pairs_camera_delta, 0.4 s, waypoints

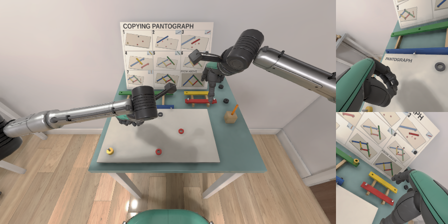R 149 -90 510, -1 64 77, 0 -77 64, 96, tips 15 -12 123, 24 105 124, 6 106 125, -10 41 67, -21 39 59. L -113 43 501, 0 64 77, 70 55 -46, 0, tips 16 -45 120, 23 -53 123, 6 -52 122, -10 -40 64, -19 -34 62. Base. Head 0 40. Camera 472, 0 -64 -77

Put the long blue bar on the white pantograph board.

R: position x=+0 y=+0 z=+0 thumb thumb_x=+0 thumb_y=+0 thumb_z=+0 index index_x=-1 index_y=+0 index_z=+0 middle middle_x=+0 middle_y=+0 middle_z=+0 ring ring_x=+0 ring_y=+0 ring_z=+0 little little_x=+0 little_y=+0 little_z=+0 | L: position x=-6 y=-45 z=+46 rotation rx=-10.3 ry=+18.1 rz=+10.9 grip=+30 thumb thumb_x=-1 thumb_y=+20 thumb_z=+5 index index_x=+1 index_y=-16 index_z=+2 middle middle_x=+0 middle_y=-17 middle_z=+3 ring ring_x=+0 ring_y=+0 ring_z=+2 little little_x=-1 little_y=-4 little_z=-1 | base forward=+0 left=+0 turn_left=+0.0
